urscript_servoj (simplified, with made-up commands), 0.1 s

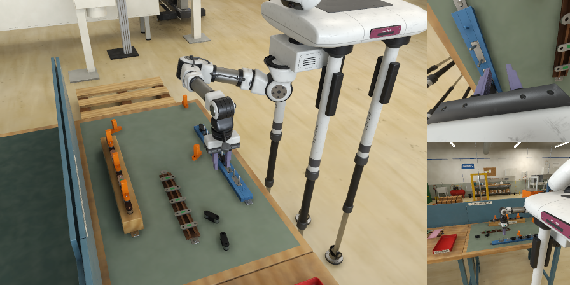R joints 26 101 -82 119 -76 92 6, 583 235 936, -1 0 -100, 100 -4 -1, 32. Torso joints 587. Base. Camera 997 1178 1738, -31 -76 -57, -93 37 1
servoj([0.4576, 1.7566, -1.4287, 2.0704, -1.3304, 1.6088, 0.1032])
rq_move(180)
set_torso([0.587])
set_base([0.000, 0.000, 0.0000])

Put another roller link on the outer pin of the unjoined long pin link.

servoj([0.2938, 1.7459, -1.4757, 1.9062, -1.3719, 1.5993, 0.1260])
rq_move(178)
